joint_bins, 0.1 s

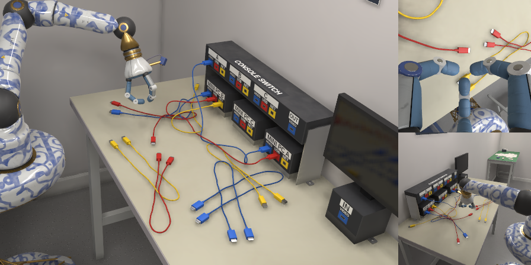R joints -72 59 -88 104 35 61 116, 516 11 123, 13 -50 -86, -75 -62 24, 18, tips 0 -17 133, 15 9 132, -15 8 132. Torso joints 499. Base. Camera -52 -1284 909, 43 73 -53, 88 -47 7

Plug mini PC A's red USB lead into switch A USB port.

129 130 131 131 131 124 127 34 128 128 128 128 128 128 128 128 128 128 128 128 128
